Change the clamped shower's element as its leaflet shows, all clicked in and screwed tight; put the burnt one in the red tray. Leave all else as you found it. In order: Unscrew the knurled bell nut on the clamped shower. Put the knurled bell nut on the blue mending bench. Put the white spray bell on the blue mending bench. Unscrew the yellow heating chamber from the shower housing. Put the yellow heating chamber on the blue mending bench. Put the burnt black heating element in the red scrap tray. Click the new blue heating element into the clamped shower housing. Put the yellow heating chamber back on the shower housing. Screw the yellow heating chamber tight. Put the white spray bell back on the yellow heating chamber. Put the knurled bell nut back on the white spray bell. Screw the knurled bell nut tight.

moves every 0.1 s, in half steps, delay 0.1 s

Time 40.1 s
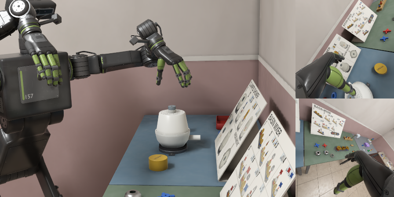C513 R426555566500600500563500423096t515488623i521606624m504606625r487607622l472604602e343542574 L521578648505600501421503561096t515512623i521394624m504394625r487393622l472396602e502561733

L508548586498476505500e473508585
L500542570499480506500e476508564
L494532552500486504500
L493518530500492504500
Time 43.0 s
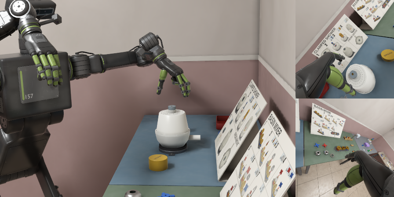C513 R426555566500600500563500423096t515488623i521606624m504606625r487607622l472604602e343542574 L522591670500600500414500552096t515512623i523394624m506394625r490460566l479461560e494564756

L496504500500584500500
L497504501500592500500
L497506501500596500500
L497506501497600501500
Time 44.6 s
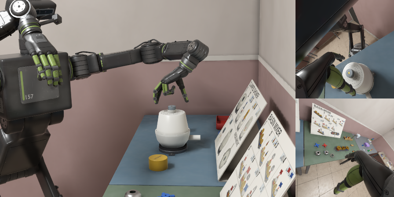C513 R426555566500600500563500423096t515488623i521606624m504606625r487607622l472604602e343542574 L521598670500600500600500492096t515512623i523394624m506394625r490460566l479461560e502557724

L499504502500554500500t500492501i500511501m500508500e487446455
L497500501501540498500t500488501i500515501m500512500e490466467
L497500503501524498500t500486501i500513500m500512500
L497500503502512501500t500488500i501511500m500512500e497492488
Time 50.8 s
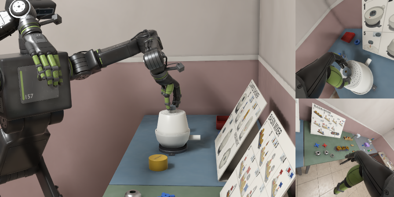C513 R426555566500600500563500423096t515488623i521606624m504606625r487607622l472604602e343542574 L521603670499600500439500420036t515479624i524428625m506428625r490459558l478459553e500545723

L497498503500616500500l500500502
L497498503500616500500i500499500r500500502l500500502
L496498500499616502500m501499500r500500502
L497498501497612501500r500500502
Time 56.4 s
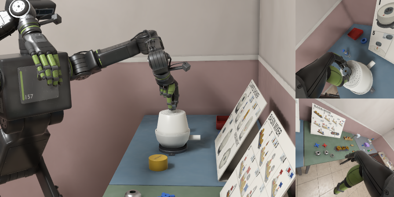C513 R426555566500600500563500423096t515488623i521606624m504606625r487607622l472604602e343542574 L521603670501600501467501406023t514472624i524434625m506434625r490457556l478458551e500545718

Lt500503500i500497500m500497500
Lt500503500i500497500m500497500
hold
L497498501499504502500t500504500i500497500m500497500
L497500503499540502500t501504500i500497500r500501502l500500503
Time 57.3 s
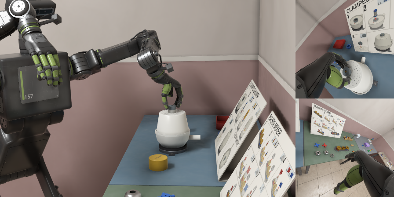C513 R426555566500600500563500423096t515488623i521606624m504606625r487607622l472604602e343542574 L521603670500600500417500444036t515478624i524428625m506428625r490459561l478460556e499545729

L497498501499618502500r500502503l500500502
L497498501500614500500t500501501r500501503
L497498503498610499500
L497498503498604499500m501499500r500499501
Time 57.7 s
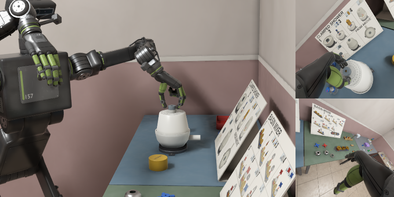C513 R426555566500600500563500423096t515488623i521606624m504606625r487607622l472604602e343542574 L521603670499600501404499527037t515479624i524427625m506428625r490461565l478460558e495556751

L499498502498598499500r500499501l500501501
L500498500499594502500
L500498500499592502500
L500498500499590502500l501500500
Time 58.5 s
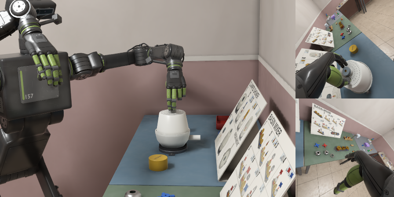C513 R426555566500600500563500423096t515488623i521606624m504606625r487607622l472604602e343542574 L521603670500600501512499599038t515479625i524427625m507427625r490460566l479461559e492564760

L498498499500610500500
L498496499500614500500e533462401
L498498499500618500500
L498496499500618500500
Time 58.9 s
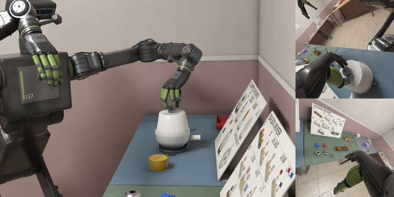C513 R426555566500600500563500423096t515488623i521606624m504606625r487607622l472604602e343542574 L522603670500600500580500560038t515479625i524427625m507427625r490460566l479461559e498557744

L498498499502616501500t500497500i500503500m500503500e514482388
L497498501503612499500t501492498m499503499
L497498501503604499500t500498500i500502500m500502500e494466419
L498498504503578499500t501488498i499505499m500505499r500500499l500500499e491460441
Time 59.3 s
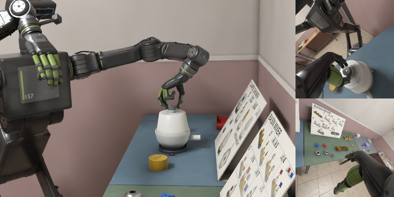C513 R426555566500600500563500423096t515488623i521606624m504606625r487607622l472604602e343542574 L522603670499600499598500480030t515475624i524430625m506429625r490460566l479461559e502554722

L498494504503538499500t500498501i500505500m500503501r499500500l500500501
Lt500498500m500504500r500500501
Lt501486496i499506499m500506498r500500499l500500499
L499498502t503468487i498514495m499513494r500500497l500500497
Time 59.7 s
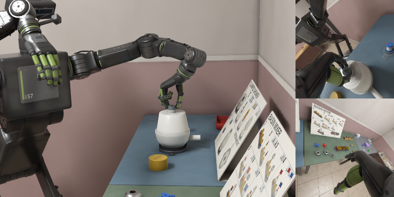C513 R426555566500600500563500423096t515488623i521606624m504606625r487607622l472604602e343542574 L522603670499600500590501455025t516472624i524433626m506433625r490460566l479461560e501548715

Lt504461481i498518493m499517492l501500497
L497498501501474498500t504465484i498517494r500500497l501499497
L497496503499428497500t503465484i498518494m500518493r500500497e502504540
L497496503498396499500t503467485i497517494m500517493l500500498
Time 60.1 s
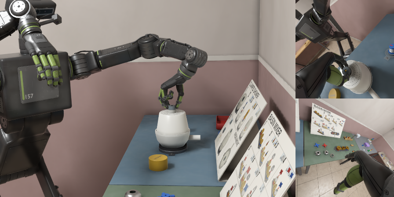C513 R426555566500600500563500423096t515488623i521606624m504606625r487607622l472604602e343542574 L522603670500600501595500469021t516469624i524434625m506433624r490460562l479460556e501549716

L495496502498382499500t503470487i497515495m500515494r500500497l500500498
L496496500498382499500t504474490i498512496m500513495l500500498e493538609
L496496500498382499500t504478492i498511497m500511496r500499497l500499498
L496496500500382500500t503480493i498509497m500510496l500499498
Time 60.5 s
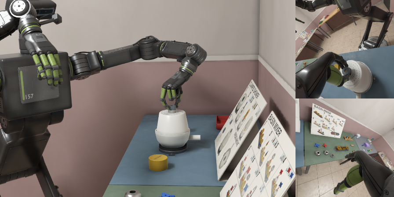C513 R426555566500600500563500423096t515488623i521606624m504606625r487607622l472604602e343542574 L522603671500600500586500552021t514470624i524434625m506433625r490460559l479460553e500553735

L496496500500384500500t503481494i498509498m499509497l500499498
L496496500498390499500t503483494i498508498r499499499
L496496498498398499500t503480494i498509498l500499499
L496496498498404499500t503479493i498510497m500510497r500499499
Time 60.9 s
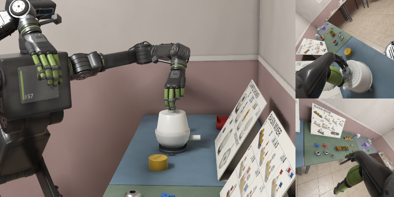C513 R426555566500600500563500423096t515488623i521606624m504606625r487607622l472604602e343542574 L521603671500600501519499598022t515470624i524434625m506433625r490458557l478459551e494562756

L498496499500406500500t503477492i499511497m500511496r500499499
L498496499500408500500r500499499
L497496501500408500500t502478492m500510496
L497496501500406500500t502479493i498510497
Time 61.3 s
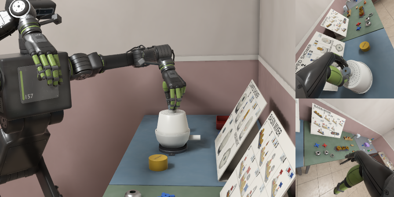C513 R426555566500600500563500423096t515488623i521606624m504606625r487607622l472604602e343542574 L521603671500600500452499588022t515470624i524434625m506434625r490457556l478458551e489567763

L497496501501406498500
L497496501501400498500t502480494i498509498m500509497e526460450
L498496499500390500500
L500496500500386500500t502481494i498509497
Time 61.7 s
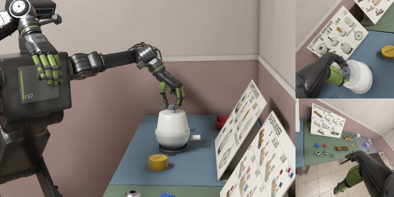C513 R426555566500600500563500423096t515488623i521606624m504606625r487607622l472604602e343542574 L521603670499600500406499534022t515470624i524434625m506433625r490457556l478458551e493562758

L501498498501382498500t502482494m500509497e531440391
L501498498501382498500t502483494i499508497m500508497e521440384
L500496500500380500500t502481494
L500496500502380501500t503479493i499508498m500509497e505464399
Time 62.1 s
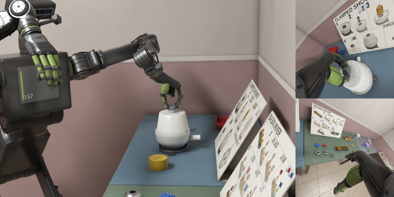C513 R426555566500600500563500423096t515488623i521606624m504606625r487607622l472604602e343542574 L521603670500600499413500450022t515471624i524435625m506434625r490457556l478458551e499550736

L500496500502382501500t504475491i498510497m499510496e498468410
L500496500500416500500
L499496502500464500500t504476492
Lm500511496
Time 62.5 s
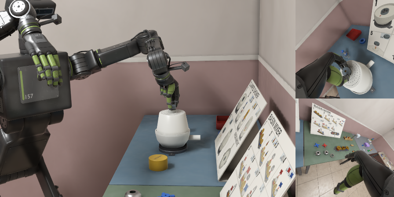C513 R426555565500600500563500423096t515488623i521606624m504606625r487607622l472604602e343542574 L521603670500600501465501406021t514470624i523434625m506433625r490457556l478458551e500545719

hold
Lt504480493i499509497m500509496
Lt502491498i499504499m500504499
Lt500501500i500499500m500499500
Lt500502500i500497500m500497500
Lt500503500i500496500m500496500
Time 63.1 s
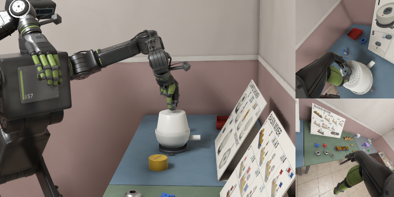C513 R426555566500600500563500423096t515488623i521606624m504606625r487607622l472604602e343542574 L521603670500600500466501406024t514472624i523434625m506433625r490457556l478458551e500545719

hold
Lt500502500i500499500m500499500
L497500501500534500500t500505500i500498500m500498500r500500503l500502504
L497502503499582502500r500501504l500501503e497496551
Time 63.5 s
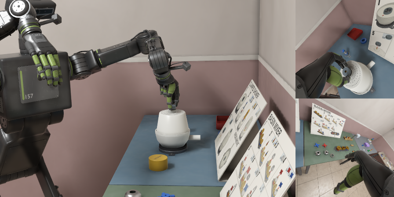C513 R426555566500600500563500423096t515488623i521606624m504606625r487607622l472604602e343542574 L521603670500600500466500406030t514475624i523430625m506429625r490457556l478458551e500545719

L496500505499610502500t501503500i500498500r500502507l501502505
L496496505500618500500m501499500r500501504l500500503
L497496503498618499500r500499503l500500503
L497498501500616500500r500500502l500500502
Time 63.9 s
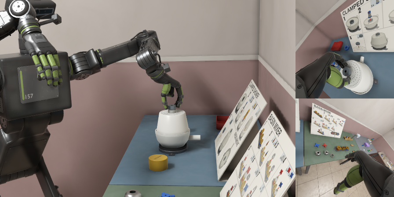C513 R426555566500600500563500423096t515488623i521606624m504606625r487607622l472604602e343542574 L521603670499600500412500452036t515479624i523428625m506427625r490459562l478460556e499547734

L496500500500614500500r500500502
L497498503500610500500l501500501
L498496504498604499500r500501501l501500501
L499498502497598501500r500501501
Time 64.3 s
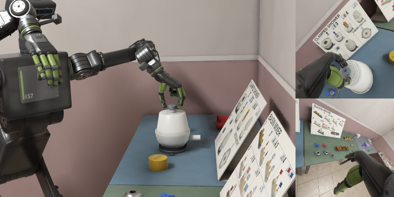C513 R426555566500600500563500423096t515488623i521606624m504606625r487607622l472604602e343542574 L521603670500600501406499534037t515479624i523428625m507427625r490459565l478460558e494560755

L500498500499596502500r500501501l500501501
L498498499499594502500
L498498499499590502500
L500496500499590502500
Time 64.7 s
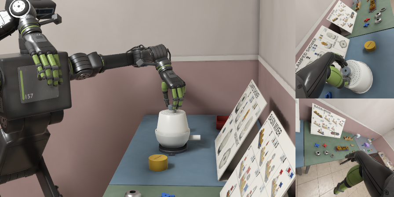C513 R426555566500600500563500423096t515488623i521606624m504606625r487607622l472604602e343542574 L521603671500600501452499588037t515479624i523428625m507427625r490460566l478461559e489567763

L500496500499592502500
L498498499498594499500
L498498499498602499500
L498498499500608500500
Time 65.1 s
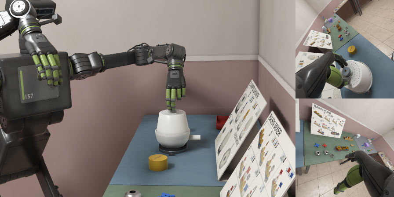C513 R426555566500600500563500423096t515488623i521606624m504606625r487607622l472604602e343542574 L521603671500600501518499598037t515479624i523428625m507427625r490460566l478461559e493563758

L499498497500614500500e536464398
L498498499500616500500
L498496499500620500500e522474385
L497498501502618501500t500498500i500502500m500503500e512474389
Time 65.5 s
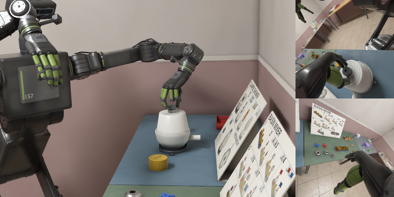C513 R426555566500600500563500423096t515488623i521606624m504606625r487607622l472604602e343542574 L522603670500600499585500552037t515479624i523428625m507427625r490460566l478461559e500557739

L497498501503612499500t500493499m500504499
L497498501503604499500t500498500i500501500m500502500e497474418
L499498502503582499500t500497500i500504500m500505500e491462437
L499494502503542499500t500498500
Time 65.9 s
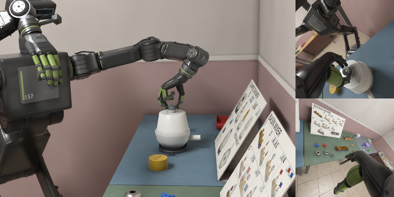C513 R426555566500600500563500423096t515488623i521606624m504606625r487607622l472604602e343542574 L522604670499600499596500473030t515475624i523429625m507430625r490460566l478461559e502552719

L498496504503512499500t500497500i500504500m500502500
Lt500497500i500499500m500499499
Lt501488497i499506498m499507497r500500499l501500499
Lt503474491i498513496m499515494r500500497l501500497
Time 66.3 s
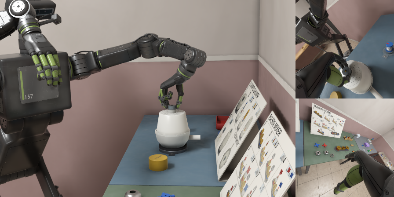C513 R426555566500600500563500423096t515488623i521606624m504606625r487607622l472604602e343542574 L522603670500600500590500455026t515473624i524432625m507431625r490460566l478461559e501548715

Lt503474490i498514496m499516494
Lt503471488i498515495m500517493r500500497l501500497
L497496501498478499500r500500497
L497496501499432497500t503472489i499514496m500516494r500500497l500500498
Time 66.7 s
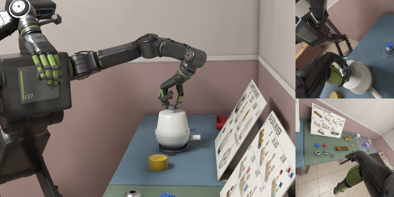C513 R426555566500600500563500423096t515488623i521606624m504606625r487607622l472604602e343542574 L522603670500600500590500456022t515470623i523434625m506433625r490460563l479461556e501549715

L497496501501396498500t503474489i499513496r500500497l500500498
L497496503500384500500
L496496500498384499500r500499497l500499498
L496496500498382499500
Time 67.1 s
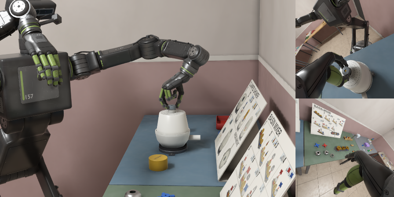C513 R426555566500600500563500423096t515488623i521606624m504606625r487607622l472604602e343542574 L522603670500600501598500519021t515470623i524434624m506433625r490460559l479461554e501552728

L496494500498382499500
L496494500498384499500t502480493i498510498m499512496r499499499l500499499
L496494500498390499500i498509498
L496494500498398499500t503478492i498510497r500499499l500499499
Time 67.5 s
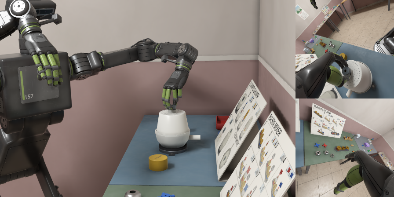C513 R426555566500600500563500423096t515488623i521606624m504606625r487607622l472604602e343542574 L521603671500600501548499588022t515470623i524434625m506433625r490459557l479460552e496559751

L496494498498404499500t503479493r500498499l500499499
L498494499500406500500t502480493i498509497
L497494501500408500500m500511496
L497494501501408498500t502481494m500510496
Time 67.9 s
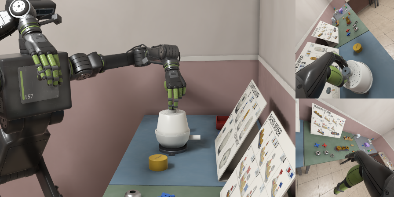C513 R426555566500600500563500423096t515488623i521606624m504606625r487607622l472604602e343542574 L521603670500600500478500598022t515471624i524434625m506434625r490457556l478458551e490566763

L497494501501406498500t502479493m500511495
L497494501500404500500t502478492i499510497m500512495
L497494501500400500500
L498494499500392500500t502477492i498511497m500513495
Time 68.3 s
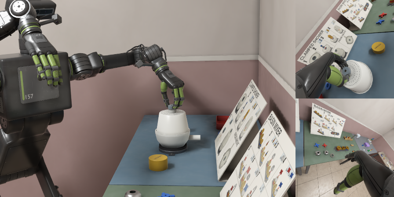C513 R426555566500600500563500423096t515488623i521606624m504606625r487607622l472604602e343542574 L521603670500600500421499561022t515471623i524434625m506434625r490457556l478458551e491565761

L500494500501386498500t502476491i498512496e535438406
L500494500501384498500e529432395
L500494500501382498500
L500494500500382500500t502477491i498510497e515460393
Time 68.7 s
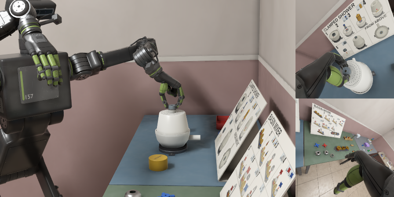C513 R426555566500600500563500423096t515488623i521606624m504606625r487607622l472604602e343542574 L521603670500600500402500483022t515471624i524435624m506434625r490457556l478458551e498553743

L500492500500382500500e504460401
L500488500502380501500t504478492i498509497m500511495e497462409
L499486502500410500500e494472434
L497488501500460500500
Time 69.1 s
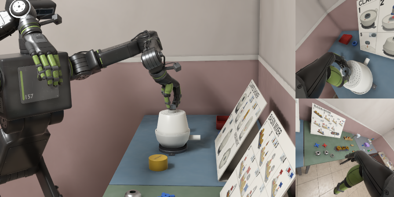C513 R426555566500600500563500423096t515488623i521606624m504606625r487607622l472604602e343542574 L521603670500600500450500413022t514471623i524435624m506434625r490457556l478458551e500545722

hold
Lt503479493i498508498m499511496
L500500500t502482494i499507498m499509497
hold
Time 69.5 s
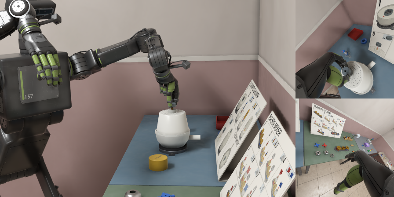C513 R426555566500600500563500423096t515488623i521606624m504606625r487607622l472604602e343542574 L521601670500600500466500406022t515471623i524435624m507434625r490457556l478458551e499543719

L497496501i499508498m500510497
L497484501t502481494i498509498e496488498
L493470497500504500500t502479493m500511495e491476496
L473466482500520500500i498510497m500512495e491474491
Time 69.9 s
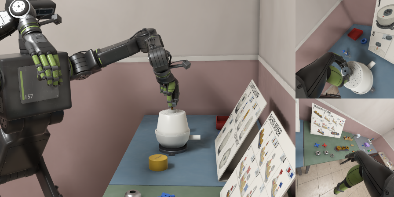C513 R426555566500600500563500423096t515488623i521606624m504606625r487607622l472604602e343542574 L521601670500600500466500406022t515471623i524434625m506433625r490457556l478458551e499542719

L447472466500540500500t502482494m500510496e490476487
L420486445500560500500
L404504431500574500500
L401520428500580500500
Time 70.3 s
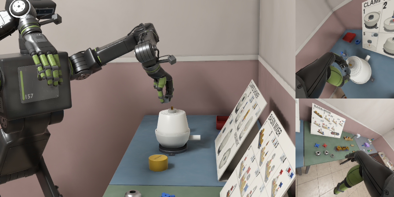C513 R426555566500600500563500423096t515488623i521606624m504606625r487607622l472604602e343542574 L512595662500600500442500419021t516470623i523434625m506434625r490457556l478458551e497537716

L410538436499572502500e492496453
L438572457499550502500t501477492i499511497m500512496e500514456
L468604479499526502500t501474490i498513496m499513495e507538459
L487622494t502473489i498514495m499514494e513556462
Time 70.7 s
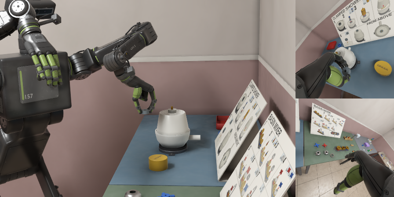C513 R426555566500600500563500423096t515488623i521606624m504606625r487607622l472604602e343542574 L494605648501600501410501457021t516470623i523434625m506434625r490457556l478458551e496537706

L497624501t502474490e512558464
L499614502i498513495
L498600504i498513496
L498578504t502475491i499512496m500513495e507558484
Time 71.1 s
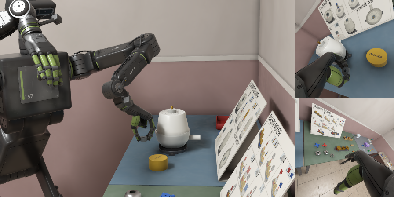C513 R426555566500600500563500423096t515488623i521606624m504606625r487607622l472604602e343542574 L492631647500600501408500461021t515470623i523434625m506434625r490457556l478458551e498549697

L497558503t501476491m500512495e508554492
L499536502t501480493i499509497m500510496e505538498
L499520502t500485495i498507498m501508497
L499508502
